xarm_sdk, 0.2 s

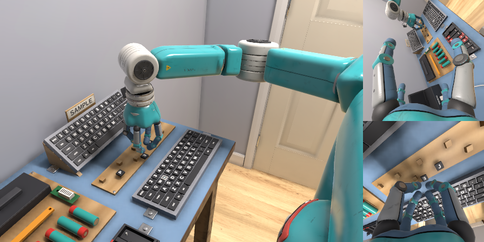R 506 -217 53, 0 1 -100, -97 -25 0, 15, tips 0 -15 122, 15 0 123, 0 13 123, -14 0 123. L 438 201 262, 27 -80 -53, -94 -12 -31, 126, tips 0 73 123, 73 0 123, 0 -73 123, -73 0 123. Base. Camera 190 218 501, 36 -73 -58, -89 -45 2
right.set_servo_cartesian([506.3, -217.1, 53.0, 179.9, 0.6, -75.7])
right.set_gripper_position(98)
right.move_thumb(0.0, -14.8, 122.3)
right.move_index(14.6, 0.0, 122.8)
right.move_middle(0.0, 13.2, 122.7)
right.move_ring(-14.3, 0.0, 122.9)
left.set_servo_cartesian([438.3, 201.1, 261.5, -149.5, -52.1, -107.9])
left.set_gripper_position(850)
left.move_thumb(0.0, 72.7, 123.1)
left.move_index(72.8, 0.0, 123.1)
left.move_middle(0.0, -72.8, 123.1)
left.move_ring(-72.8, 0.0, 123.1)
base.move(0.0, 0.0, 0.0)

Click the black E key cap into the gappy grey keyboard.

right.set_servo_cartesian([507.4, -218.2, 55.9, 179.7, 0.5, -82.1])
right.set_gripper_position(152)
right.move_thumb(0.0, -17.7, 123.5)
right.move_index(19.0, 0.0, 123.4)
right.move_middle(0.0, 18.2, 123.0)
right.move_ring(-19.1, 0.0, 123.2)
left.set_servo_cartesian([438.3, 200.9, 261.2, -149.4, -52.1, -108.0])
base.move(0.2, 0.0, 0.0)
